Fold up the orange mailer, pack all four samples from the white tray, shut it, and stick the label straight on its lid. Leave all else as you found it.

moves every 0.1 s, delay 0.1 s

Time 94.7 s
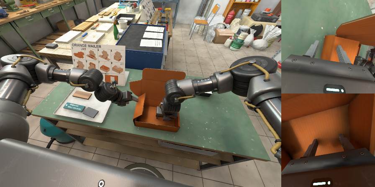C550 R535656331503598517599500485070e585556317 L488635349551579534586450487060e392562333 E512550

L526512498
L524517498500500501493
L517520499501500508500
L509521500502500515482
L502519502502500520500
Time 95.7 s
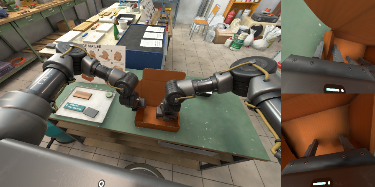C550 R535656331503598517599500485070e585556317 L498647347519590540598486485028e435558345 E512550

L496512503501500509481e525497498
L490507504500500504500
L488505504
L492504504
L494505503
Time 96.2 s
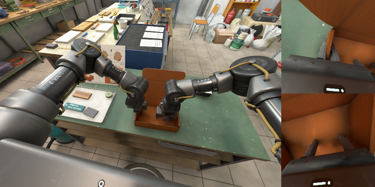C550 R535656331503598517599500485070e585555317 L496650347507591542599500485013e446556344 E512550

L495506503
L495510503
L495514503
L495517503
L496517503
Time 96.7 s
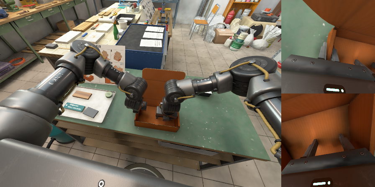C550 R535656331503598518599500485070e585556317 L495651348507590542599499485010e445557345 E512550

hold
L496513504
R500502503 L500501503500500500500
L500501504
R500502503500500500500
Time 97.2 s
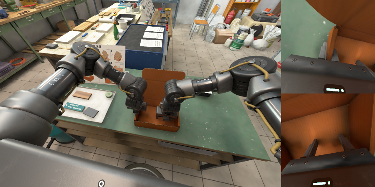C550 R535656331503598517599500485070e584555317 L495653347506592538599500485010e444558345 E512550

hold
hold
L496507501504500500500
L494512502506500500500
L493516501
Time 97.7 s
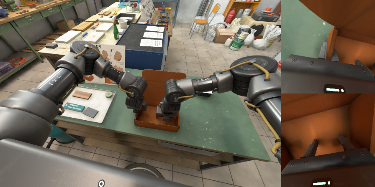C550 R535656331503598517599500485070e585555316 L496653347506592539599499485010e444558344 E512550

L494518500504501500500
L495519500
L496518501505501501512
L495516501507501505500
L493514502509501510520e539505493
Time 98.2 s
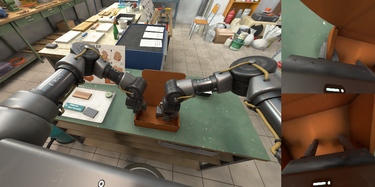C550 R535656331503598518599500485070e584555316 L495654347506592538599500485010e444559344 E512550

L493513503510501512500e547499492
L493513503510501511500e543500492
L495513502509500507500
hold
hold
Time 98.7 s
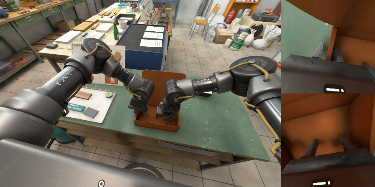C550 R535656331503598518599500485070e584556316 L493654347493592539597515483030e456554343 E512550

hold
R500497501 L499504501508499497503e510500499
R500492501 L499494500507499493506e504486500
R500485501e502494500 L501482499506498489500e492479502
R499478500e501483500 L503468495503499487504e480474503
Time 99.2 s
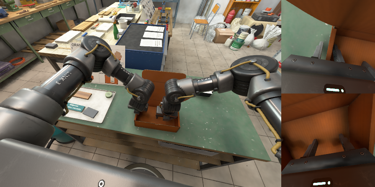C550 R535655330503598517599500485070e585554316 L494653346496591541598512484036e456552342 E512550

R499464499e502470499 L502450489495499491500e476458501
R501450499500500500460e506457497 L494440487489498497539
R507446499500500502460 L471457498488488499500
R516452498501500506460 L446483513491477498500
R529463498501500511460 L429502524492469496500
